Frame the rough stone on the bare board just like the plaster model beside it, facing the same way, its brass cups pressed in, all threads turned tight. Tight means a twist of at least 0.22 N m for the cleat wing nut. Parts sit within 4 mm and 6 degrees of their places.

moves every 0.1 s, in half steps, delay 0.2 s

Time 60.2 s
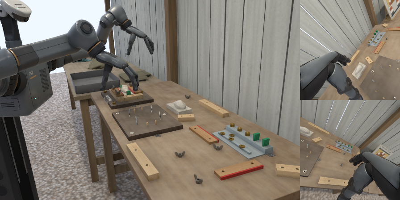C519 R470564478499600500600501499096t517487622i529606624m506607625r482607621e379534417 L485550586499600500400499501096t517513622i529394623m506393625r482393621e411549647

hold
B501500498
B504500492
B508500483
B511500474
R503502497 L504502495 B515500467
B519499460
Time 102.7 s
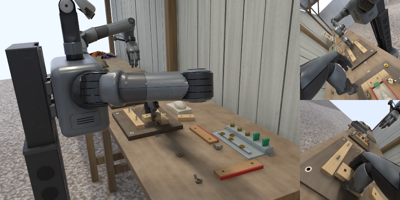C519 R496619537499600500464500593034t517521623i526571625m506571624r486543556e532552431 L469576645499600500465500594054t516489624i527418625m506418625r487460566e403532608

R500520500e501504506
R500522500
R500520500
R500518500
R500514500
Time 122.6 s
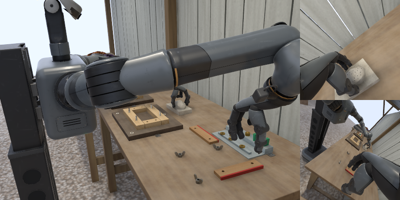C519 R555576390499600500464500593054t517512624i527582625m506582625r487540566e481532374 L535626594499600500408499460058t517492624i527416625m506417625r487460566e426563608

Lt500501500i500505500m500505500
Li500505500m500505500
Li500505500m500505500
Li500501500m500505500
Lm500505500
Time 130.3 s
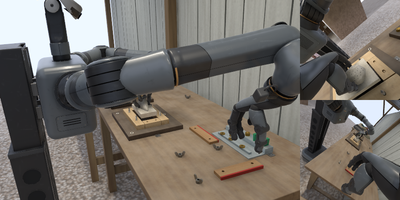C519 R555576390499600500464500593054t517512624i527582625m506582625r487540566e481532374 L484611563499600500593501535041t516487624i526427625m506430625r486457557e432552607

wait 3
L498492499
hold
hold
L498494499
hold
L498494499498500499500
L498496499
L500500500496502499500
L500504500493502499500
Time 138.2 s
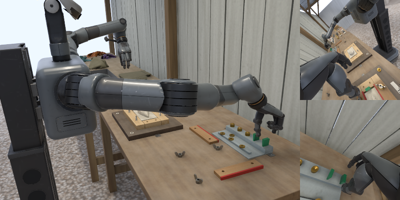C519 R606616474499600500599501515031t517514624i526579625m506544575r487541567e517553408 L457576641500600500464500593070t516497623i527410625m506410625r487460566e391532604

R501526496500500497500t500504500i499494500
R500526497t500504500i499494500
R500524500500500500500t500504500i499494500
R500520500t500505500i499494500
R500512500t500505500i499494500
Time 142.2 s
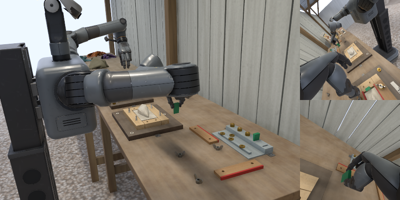C519 R520601526500600500599500515010t516527624i525561625m506545564r486542557e522547437 L457576641500600500464500593070t516497623i527410625m506410625r487460566e391532604

R415496552e486470582
R423500545e477458580
R439510535e480460559
R462524523e485484540
R483536512
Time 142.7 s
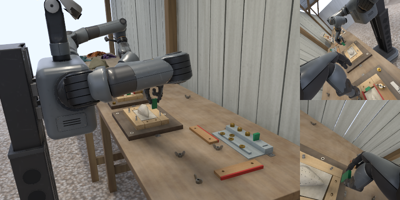C519 R498600540500600500599500515010t516527624i525561625m506545564r486542557e517540459 L457576641500600500464500593070t516497623i527410625m506410625r487460566e391532604

R496542502
R501538498
R500530500
R500520500
R500510500
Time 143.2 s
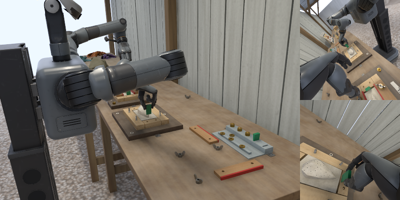C519 R494610542499600500599501515010t516527624i525561625m506545564r486542557e516544462 L457576641500600500464500593070t516497623i527410625m506410625r487460566e391532604

hold
hold
hold
hold
R500502497498500499500
R501504496497504497500
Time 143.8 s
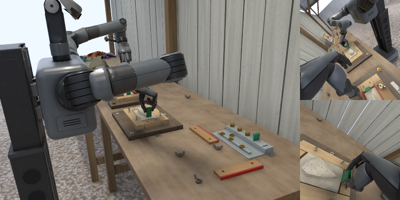C519 R494612542499600500599501515010t516527624i525561625m506545564r486542557e517545462 L457576641500600500464500593070t516497623i527410625m506410625r487460566e391532604

R503506497497506497500
R503510497497504497500
R501516498
R500518500
R500520500
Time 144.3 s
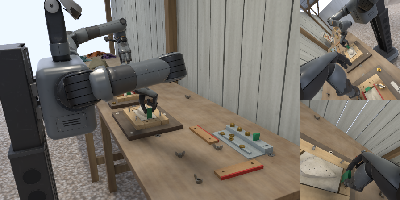C519 R495614541501600497599499512010t516527624i525561625m506545564r486542557e516546464 L457576641500600500464500593070t516497623i527410625m506410625r487460566e391532604

R500520500
R500518500
R500516500
R498512499
R498508499
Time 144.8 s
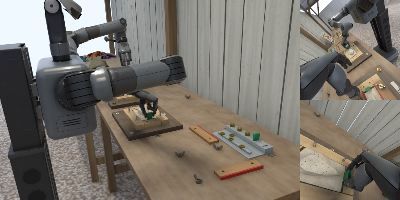C519 R495619541501600497599499512010t516527624i525561625m506545564r486542557e516548465 L457576641500600500464500593070t516497623i527410625m506410625r487460566e391532604

R500504500
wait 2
R500502500t504516496i498485495
Rt500501500i500499500
Rt500499500i500501500
Rt500498500i500501500
Ri500501500
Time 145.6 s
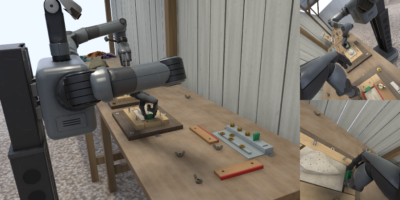C519 R495620541501600497599499512012t516525624i525563625m506545564r486542557e516549465 L457576641500600500464500593070t516497623i527410625m506410625r487460566e391532604

Rt500498500i500502500
R500496500t501493499i501509499m500499504r500499504
R500492500t501492499i501510499m500499507r500499505
R500482500t501496500m500499507r500499505e500484500
R500474497i500503500m500500506r500499505 Le500498500
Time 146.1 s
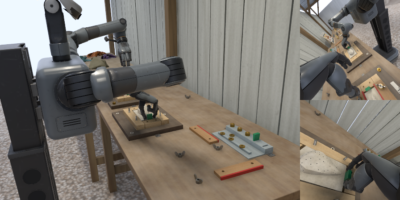C519 R495620541501600497599499512022t516519623i526571625m506544568r487541560e516549465 L457576641500600500464500593070t516497623i527410625m506410625r487460566e391532604

R500470497m500500504r500499505
R498472499t500501500m500500503
R500478500
R500490500
hold
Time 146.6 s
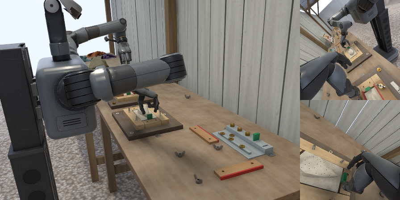C519 R494613541501600497599499512024t517518623i526574625m506543574r487540566e516545464 L457576641500600500464500593070t516497623i527410625m506410625r487460566e391532604

R500498500
hold
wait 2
Re504520495
Re506552489
Re505570488
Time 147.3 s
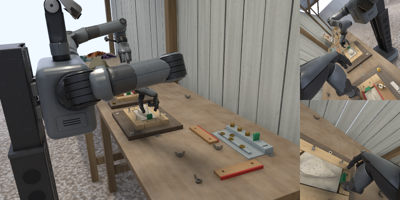C519 R494612541501600497599499512024t517518623i526574625m506543575r487540566e516547463 L457576641500600500464500593070t516497623i527410625m506410625r487460566e391532604

R503500500e502584488
R501500498e499608486
Re495562493
hold
hold
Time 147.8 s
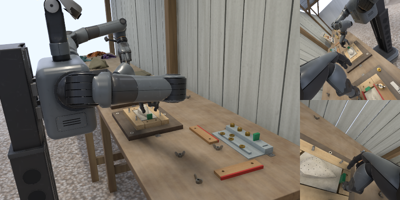C519 R495612541501600497599499512024t517518623i526574625m506543575r487540566e516564461 L457576641500600500464500593070t516497623i527410625m506410625r487460566e391532604

R500500500t500498500i500502500
R505498497t500494500i501506500e504478498
R516494490e510462488
R530490483e515450473
R550488474e517434457
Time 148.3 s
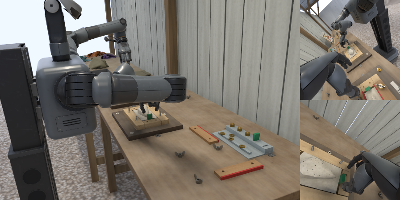C519 R496612540502600497599499512031t517514623i526579625m506543575r487540566e517560460 L457576641500600500464500593070t516497623i527410625m506410625r487460566e391532604

R569488464500498500500e518432437
R581488456e515460426
R589490452502500501500e512482417
R592494452e508488415
R592494452e503498422
